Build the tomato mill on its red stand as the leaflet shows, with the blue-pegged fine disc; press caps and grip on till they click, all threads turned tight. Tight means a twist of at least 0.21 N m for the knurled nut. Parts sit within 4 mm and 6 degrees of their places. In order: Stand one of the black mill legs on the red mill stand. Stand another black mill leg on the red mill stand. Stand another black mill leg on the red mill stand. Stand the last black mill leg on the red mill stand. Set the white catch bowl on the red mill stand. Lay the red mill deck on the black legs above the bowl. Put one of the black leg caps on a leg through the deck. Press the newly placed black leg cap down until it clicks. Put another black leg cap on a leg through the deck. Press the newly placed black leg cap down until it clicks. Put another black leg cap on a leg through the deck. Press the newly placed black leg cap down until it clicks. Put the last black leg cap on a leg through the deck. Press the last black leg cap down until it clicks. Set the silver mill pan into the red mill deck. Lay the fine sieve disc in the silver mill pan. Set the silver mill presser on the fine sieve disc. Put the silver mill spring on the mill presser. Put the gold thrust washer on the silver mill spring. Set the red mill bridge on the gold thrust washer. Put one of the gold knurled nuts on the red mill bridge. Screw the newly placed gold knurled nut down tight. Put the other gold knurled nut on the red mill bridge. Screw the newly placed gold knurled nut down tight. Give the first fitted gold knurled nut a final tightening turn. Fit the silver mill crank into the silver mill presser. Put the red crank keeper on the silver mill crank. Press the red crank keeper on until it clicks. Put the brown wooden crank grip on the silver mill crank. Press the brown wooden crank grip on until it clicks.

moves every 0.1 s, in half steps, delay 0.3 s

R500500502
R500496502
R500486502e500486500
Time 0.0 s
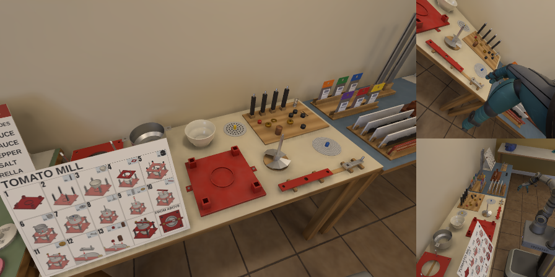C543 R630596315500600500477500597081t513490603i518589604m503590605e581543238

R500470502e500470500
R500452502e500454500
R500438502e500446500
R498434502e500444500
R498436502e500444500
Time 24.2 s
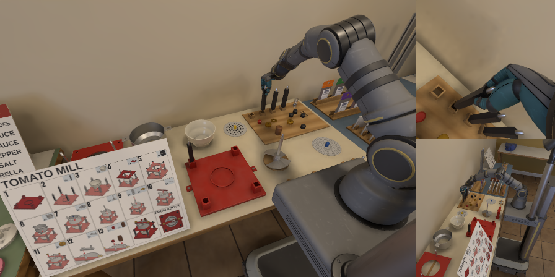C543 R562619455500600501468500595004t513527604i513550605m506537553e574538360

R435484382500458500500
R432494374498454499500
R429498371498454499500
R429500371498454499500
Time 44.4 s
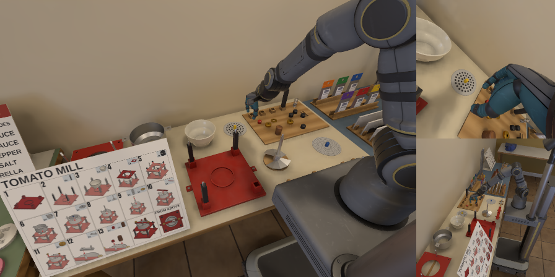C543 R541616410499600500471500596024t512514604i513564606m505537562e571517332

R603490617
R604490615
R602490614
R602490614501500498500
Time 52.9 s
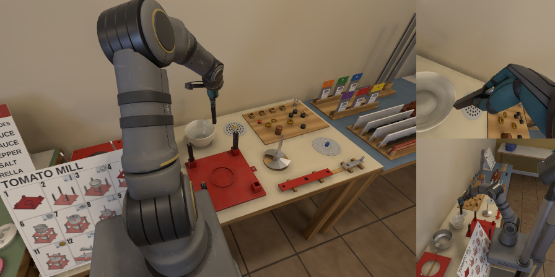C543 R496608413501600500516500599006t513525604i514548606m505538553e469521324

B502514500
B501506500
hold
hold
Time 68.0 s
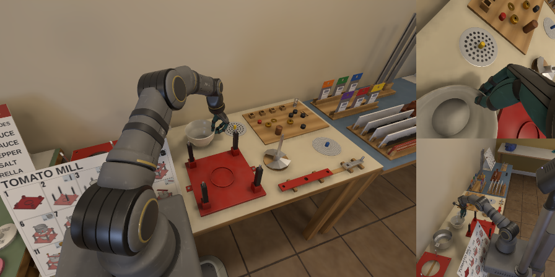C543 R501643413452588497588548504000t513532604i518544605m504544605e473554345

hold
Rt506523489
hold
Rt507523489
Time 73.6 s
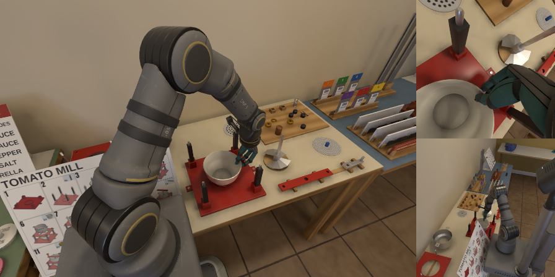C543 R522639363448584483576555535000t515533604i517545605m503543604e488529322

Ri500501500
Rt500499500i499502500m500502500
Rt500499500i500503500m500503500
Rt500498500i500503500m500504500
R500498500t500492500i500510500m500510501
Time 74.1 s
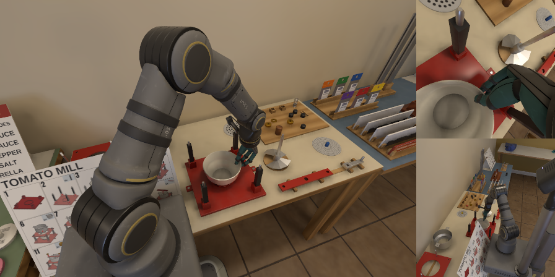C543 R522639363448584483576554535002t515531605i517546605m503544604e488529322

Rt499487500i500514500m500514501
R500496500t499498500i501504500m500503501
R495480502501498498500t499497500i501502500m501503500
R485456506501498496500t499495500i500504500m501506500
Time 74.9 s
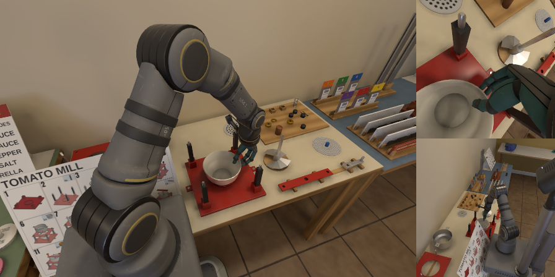C543 R521636363449584483576554536027t513520605i518559606m503559605e485525320

R387418540514476471500
R377430545517474470500
R370440546516472472500
R367446548518470472500
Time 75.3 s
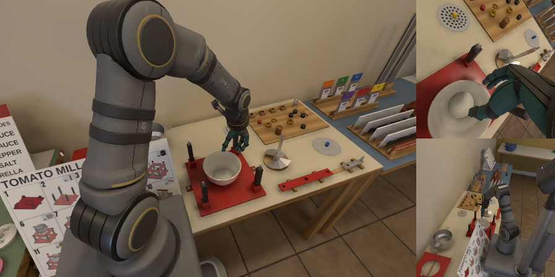C543 R511620367460590484579543544053t512507605i518572606m503572605e472516311

R364458546519468475500
R361472548520468477500
R357488546520468479500
R357500542520468479500
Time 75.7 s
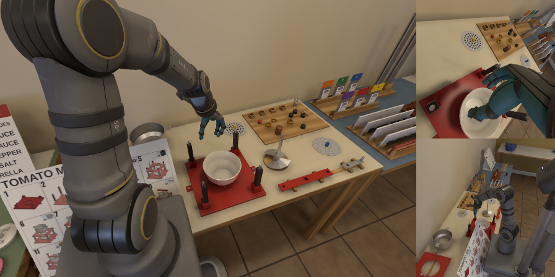C543 R491611375478597487577525559053t512507605i518572605m503573605e463512303

R355506535519466481500
R355508529521466482500
R352508524522464484500
R354510520522462486500e463510517
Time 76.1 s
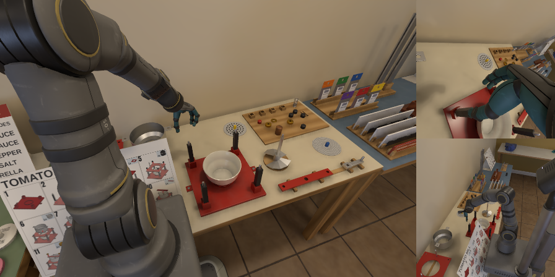C543 R470609383492600495567509574053t512507605i518572605m503573605e457512302

R354510518521462488500
R354510518520460490500
R354510518520460492500
R354510520519458494500
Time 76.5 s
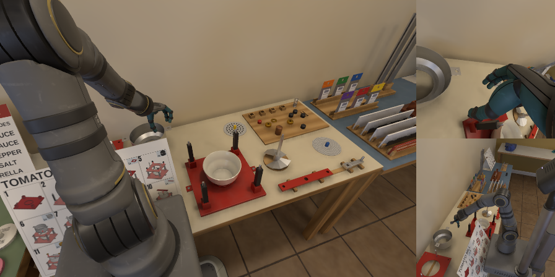C543 R447610387502600505552495586053t512507605i518572605m503573605e451513305

R356510520516458495500
R356510520516456497500
R358510521516456497500
R357512523513456498500
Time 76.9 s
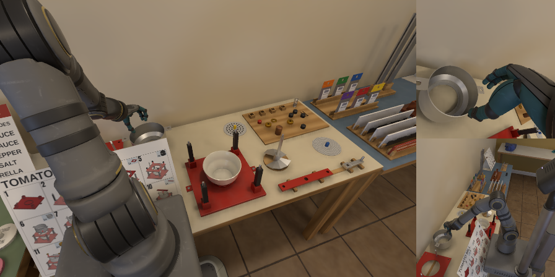C543 R424612391505599516531483593053t512507605i518572605m503573605e443517309

R361522524513456500500
R365534524510458501500
R371550524508458501500
R378562524506460502500
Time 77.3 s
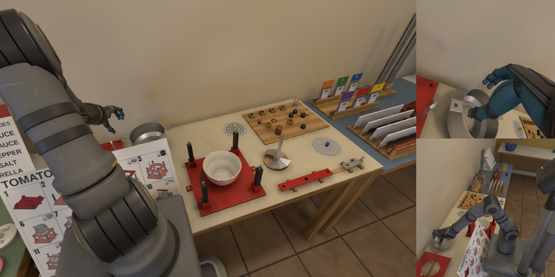C543 R401614395502597525508475597053t512507605i518572605m503573605e435522313

R387566523504462501500
R398564520504466501500
R420552517502472501500
R440540513501478503500
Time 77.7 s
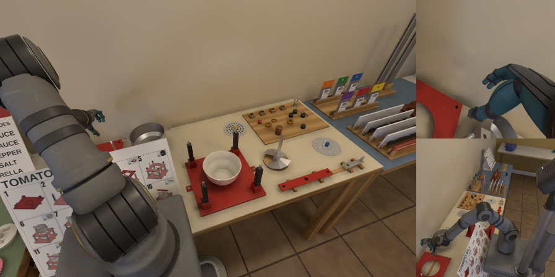C543 R381621399497596528487471595053t512507605i518572605m503573605e426532319

R464524511
hold
hold
hold
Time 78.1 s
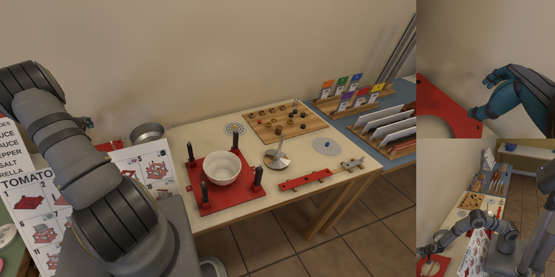C543 R367630402492596528472471592053t512507605i518572605m503573605e422541324

hold
R502498501
hold
hold
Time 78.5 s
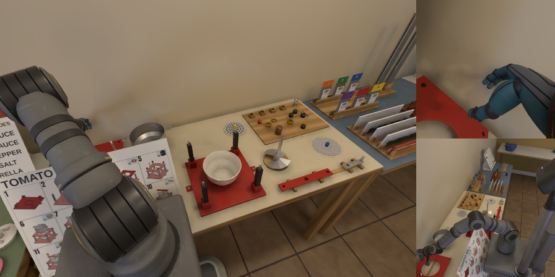C543 R366631403491595528471470591053t512507605i518572605m503573605e421542324

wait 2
R505542504
R507584504
R507612504
R506608502
R502582501
R502554501
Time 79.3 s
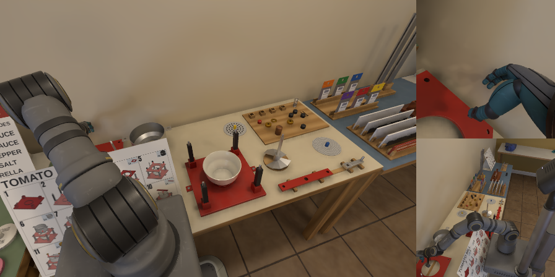C543 R367640403491595528471470591053t512507605i518572605m503573605e420548327

R502528501
hold
hold
hold
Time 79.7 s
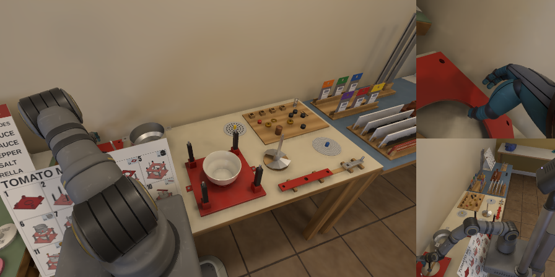C543 R367651403491595528471470591053t512507605i518572605m503573605e419556330

hold
R500500500
R500502500
R500506500
R502506501
R502506501
R502508501
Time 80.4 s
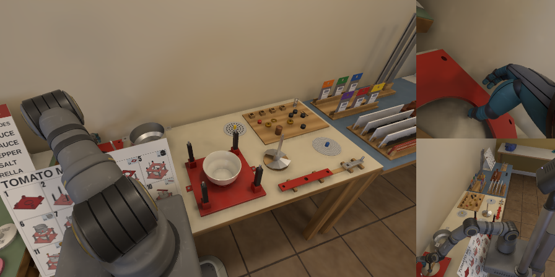C543 R367652403491595528471470591053t512507605i518572605m503573605e419557330

R502500501t500499500
hold
Rt501498500
hold
hold
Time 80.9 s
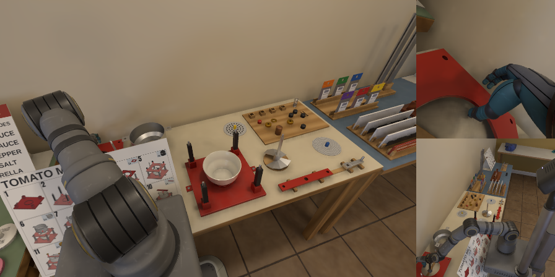C543 R367652403491596528471470591053t512507605i518572605m503573605e419557331

hold
R500502500t500502500i500498500m500497500
R498502499t500504500i500496500m500495500
R498504499503500499500t500505500i500496500m500495500
Ri500495500m500495500
Rt500504500i500495500m500495500
R501502503500500500500t500504500i500495500m500495500
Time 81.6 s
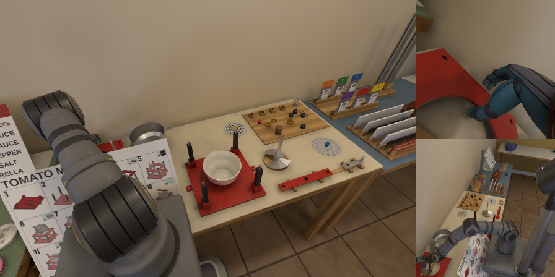C543 R367652403491595528471470591049t512508605i518570605m503569606e419557331

Rt500504500i500495500m500494500
Rt500499500i500495500
Ri500494500m500494500
Ri500494500
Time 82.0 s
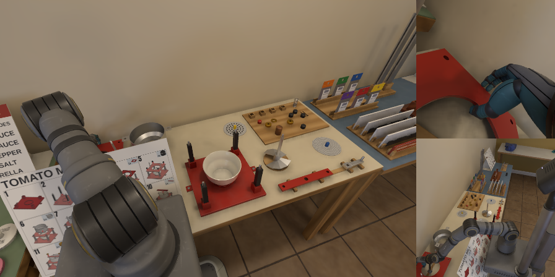C543 R366653403491595529471470591041t512512605i518564606m503565606e418557330

Ri500496500m500494499
Ri500498499m500498499
Rt501515498i500490497m500494498
Rt502528494i499482494m500490496
Rt503537489i499475491m500486495
hold
Rm501485496
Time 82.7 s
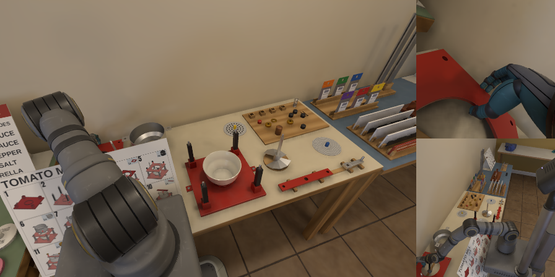C543 R366652404491595530471469591038t513511604i518560605m503563605e418557330

hold
Rt504534489
Ri499474491m500485495
Rt504534489
Rt503534489
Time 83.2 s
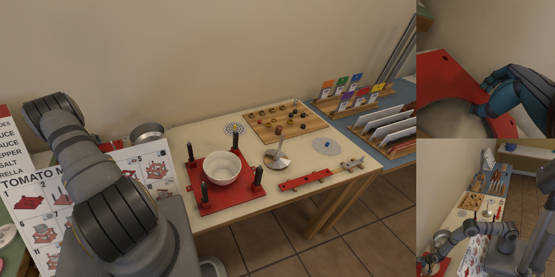C543 R366653403491595530471468590037t513513604i518560606m504563605e418558330

hold
Rt502534489
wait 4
R503492497
R503480497
R503464497
R503448499
R503432497
R504418495
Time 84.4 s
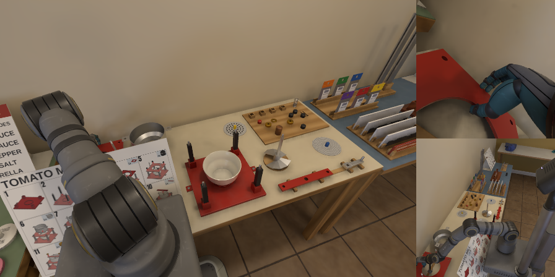C543 R366651403491595530471469590037t513511605i518560606m504563605e419556330

R504396493
R505382491
R505376491
R507378492e523426457
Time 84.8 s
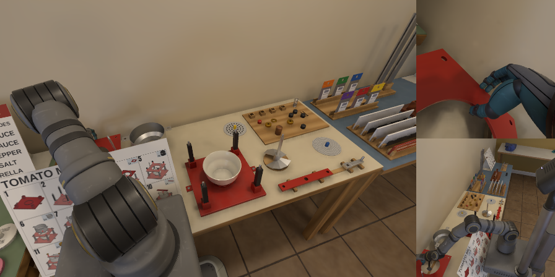C543 R366640403491595530471468590038t512511605i519559606m504562605e421547328

R507390492
R507406492
R507424492
R506440494
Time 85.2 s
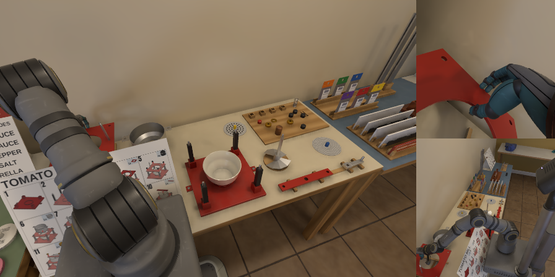C543 R367622401491595530471468590038t512511605i519559606m504562605e424536321

R506452496
R505462498
R505474498
hold
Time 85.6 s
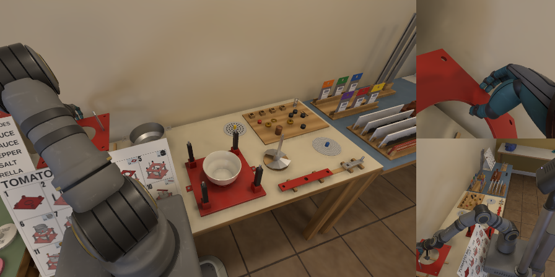C543 R367611400491595530471468590038t512511605i519559606m504562605e427530318

R505492498494500498500
hold
hold
hold
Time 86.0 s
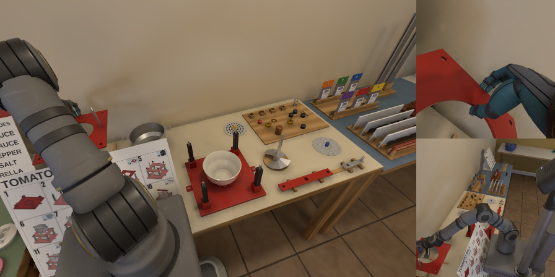C543 R367608400491595530471469590038t512511605i519559606m504562605e428529317

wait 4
R507500498496500499500
R508502496
hold
hold
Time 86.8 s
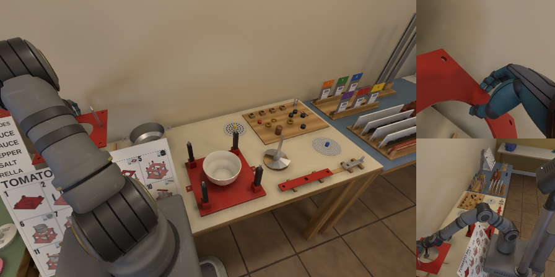C543 R367608400491595529471470591038t512511605i519559606m504562605e428529317

hold
hold
B499497500
B498491500
B497483500
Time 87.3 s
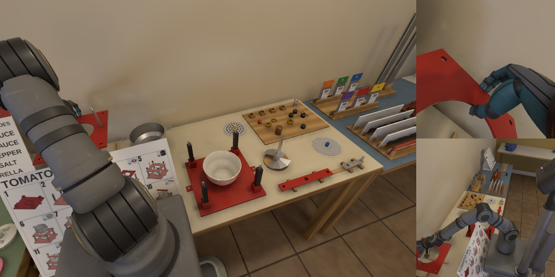C543 R367609400491595529471470591038t512511605i519559606m504562605e428529317

B496475501
B494467501
R505496498 B492460501
B491454501
